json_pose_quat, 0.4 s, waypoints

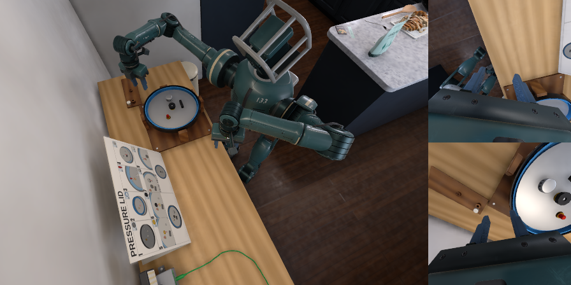R 390 -429 172, 0 0 -100, -32 95 0, 44. L 371 79 194, 0 0 -100, 58 -82 0, 60. Base. Camera 685 273 901, -37 -30 -88, -67 74 3
{"right": {"position": [0.390, -0.429, 0.172], "rotation": [0.000, -0.164, 0.987, 0.001], "gripper": 0.044}, "left": {"position": [0.371, 0.079, 0.194], "rotation": [0.001, 0.953, 0.303, 0.001], "gripper": 0.060}, "base": [0.000, 0.000, 0.000]}

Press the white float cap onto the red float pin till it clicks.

{"right": {"position": [0.432, -0.497, 0.168], "rotation": [0.001, -0.557, 0.830, -0.004]}, "left": {"position": [0.372, 0.079, 0.194], "rotation": [0.001, 0.953, 0.302, 0.000]}}
